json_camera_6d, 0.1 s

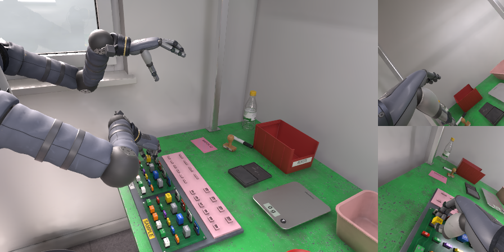R -164 121 1070, -8 78 62, 91 -19 37, 11, tips 15 34 124, 24 60 125, 6 60 125, -10 42 56, -22 41 51. L -66 -198 875, 63 62 47, -75 64 16, 96, tips 15 12 123, 21 -106 124, 4 -106 125, -13 -107 122, -28 -104 102. Base. Camera 1421, 3 -89 -46
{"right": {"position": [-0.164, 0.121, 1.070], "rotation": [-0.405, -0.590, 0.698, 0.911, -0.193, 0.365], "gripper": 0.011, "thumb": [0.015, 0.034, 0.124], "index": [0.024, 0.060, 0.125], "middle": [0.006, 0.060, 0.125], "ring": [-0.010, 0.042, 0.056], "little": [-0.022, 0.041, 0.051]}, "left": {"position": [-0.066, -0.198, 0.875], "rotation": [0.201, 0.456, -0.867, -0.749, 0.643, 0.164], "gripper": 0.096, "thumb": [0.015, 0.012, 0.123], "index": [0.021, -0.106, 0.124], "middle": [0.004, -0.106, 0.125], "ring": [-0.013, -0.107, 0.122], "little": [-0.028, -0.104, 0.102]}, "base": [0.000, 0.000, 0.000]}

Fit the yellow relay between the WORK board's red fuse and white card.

{"right": {"position": [-0.164, 0.122, 1.071], "rotation": [-0.405, -0.588, 0.700, 0.911, -0.190, 0.367], "gripper": 0.000, "thumb": [0.016, 0.050, 0.118], "index": [0.022, 0.052, 0.122], "middle": [0.006, 0.051, 0.122], "ring": [-0.011, 0.043, 0.056], "little": [-0.022, 0.041, 0.051]}, "left": {"position": [-0.066, -0.198, 0.874], "rotation": [0.201, 0.456, -0.867, -0.749, 0.642, 0.164], "gripper": 0.096, "thumb": [0.015, 0.012, 0.123], "index": [0.021, -0.106, 0.124], "middle": [0.004, -0.106, 0.125], "ring": [-0.013, -0.107, 0.122], "little": [-0.028, -0.104, 0.102]}, "base": [0.000, 0.000, 0.000]}
